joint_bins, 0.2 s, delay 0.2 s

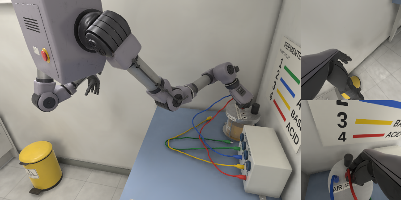R joints 32 9 65 -23 -77 103, 632 -442 175, 42 9 -90, -9 -99 -14, 0, tips 12 36 125, 21 58 128, 5 44 122, -12 43 56, -28 41 51. L joints -24 -3 136 -19 -105 16, 211 306 154, -47 -2 -88, -78 -47 42, 96, tips 15 12 123, 26 -105 124, 5 -106 125, -16 -106 122, -40 -102 103. Torso joints 573. Base. Camera -289 -712 713, 61 62 -50, 70 -72 -4

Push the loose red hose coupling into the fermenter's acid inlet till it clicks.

129 128 127 128 128 128 0 128 128 128 128 128 128 128 128 128 128 128 128 128 128 128 128 128 128 128 128 128 255 128 128 128 128 128 128 128 128 128 128 128 128 128 128 128 128 128 128 128
